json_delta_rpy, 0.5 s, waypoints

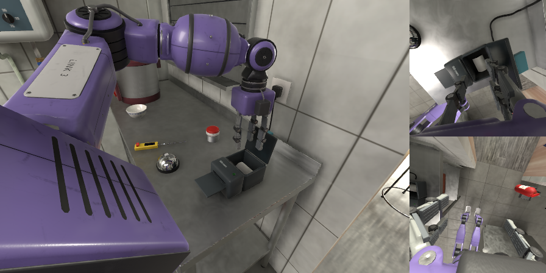R 608 10 325, 0 0 -100, 0 -100 0, 128. L 526 400 166, 0 -3 -100, 98 -22 1, 47. Camera 172 75 490, 44 71 -56, 85 -53 0

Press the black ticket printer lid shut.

{"right": {"position": {"x": 0.0, "y": 0.2, "z": -0.1}}, "left": {"position": {"x": 29.0, "y": 1.4, "z": 48.1}, "rotation": {"roll": -0.1, "pitch": 0.8, "yaw": -20.3}, "grip": 0.40}}
